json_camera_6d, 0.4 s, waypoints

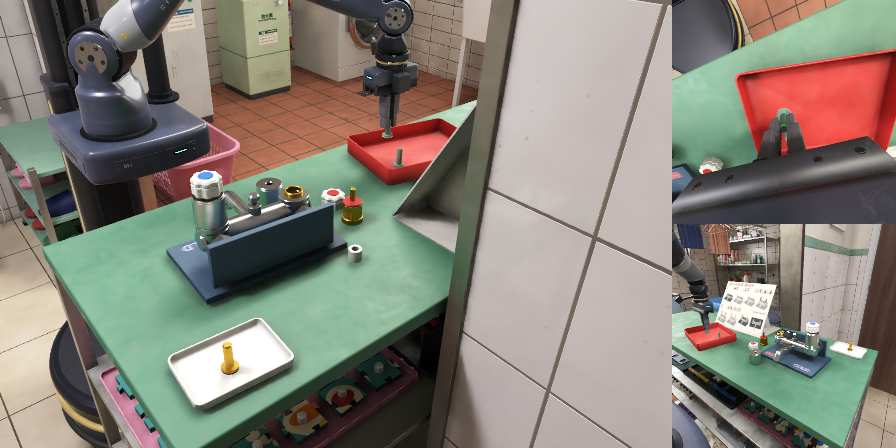R 113 -223 1218, 0 84 54, 81 -31 49, 10. Base. Camera 552, 1 -84 -54
{"arm": {"position": [0.113, -0.223, 1.218], "rotation": [-0.580, -0.441, 0.685, 0.815, -0.309, 0.490], "gripper": 0.010}, "base": [0.000, 0.000, 0.000]}

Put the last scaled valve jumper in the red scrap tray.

{"arm": {"position": [0.113, -0.190, 1.237], "rotation": [-0.582, -0.437, 0.685, 0.813, -0.311, 0.493], "gripper": 0.000}, "base": [0.000, 0.000, -0.001]}
